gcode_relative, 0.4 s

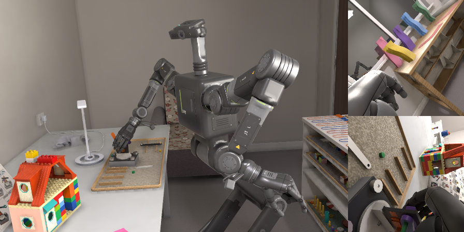R 303 -426 95, 50 -29 -81, 47 88 -2, 54, tips 15 13 124, 21 81 126, 4 81 125, -12 81 122, -27 83 109. L 46 622 170, -37 25 -89, 52 -74 -42, 35, tips 15 -12 124, 15 -81 125, 7 -44 74, -10 -41 66, -22 -39 60. Base. Camera 665 1323 696, -35 -90 -24, -92 38 -7

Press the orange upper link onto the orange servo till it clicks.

T1 G91 G1 X-1.4 Y-0.1 Z2.1 A-0.1 B6.7 C3.6 S53.3
T2 G91 G1 X0.0 Y0.0 Z0.0 A0.0 B0.0 C0.0 S35.4
